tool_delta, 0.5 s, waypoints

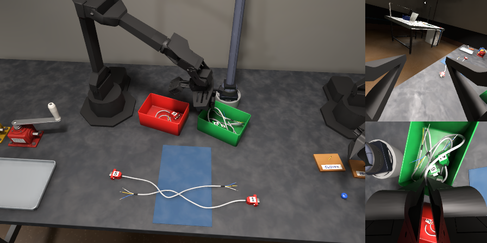R 103 659 638, 32 94 9, -17 16 -97, 2. L 441 558 333, -80 13 -58, -60 -15 79, 66. Camera 1561, 0 76 65, 100 -1 0

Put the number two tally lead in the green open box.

R488493551509474510498 L500500500500500500500
